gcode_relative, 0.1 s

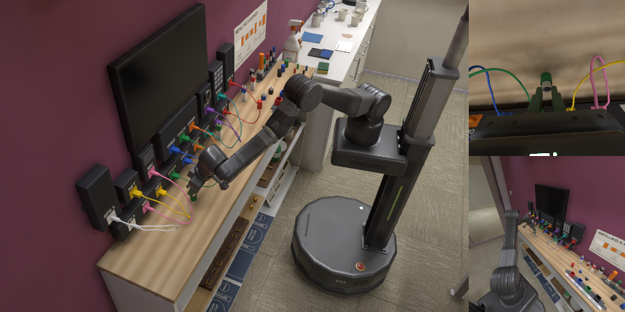R 667 482 55, 42 -8 -91, 18 98 0, 17. Base. Camera 271 1387 1113, 19 -72 -67, -97 -25 0

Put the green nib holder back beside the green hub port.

G91 G1 X0.4 Y-0.4 Z-3.1 A0.0 B0.0 C0.0 S14.7
